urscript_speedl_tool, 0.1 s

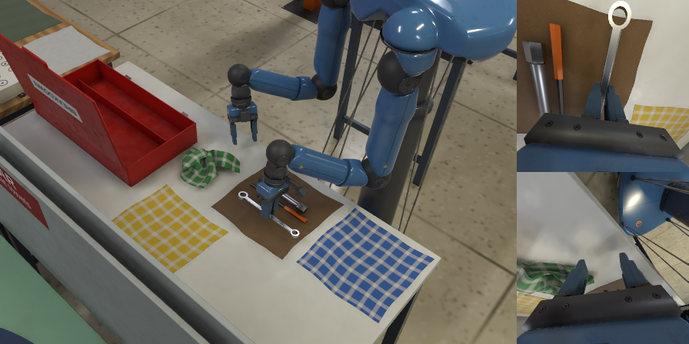R -15 1267 1371, 9 94 -33, 97 0 26, 59. L 62 1254 1038, -10 99 -12, -68 -15 -71, 12. Base. Camera 1305, 2 72 69, 100 -3 0

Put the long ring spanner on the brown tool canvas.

speedl(in_tool([0.000, 0.000, 0.000, 0.00, 0.00, 0.00]), a=5) # right
rq_move(95) # right
speedl(in_tool([-0.060, -0.179, -0.022, -0.03, -0.02, -0.07]), a=5) # left
rq_move(255) # left
set_base([0.000, 0.000, 0.00])
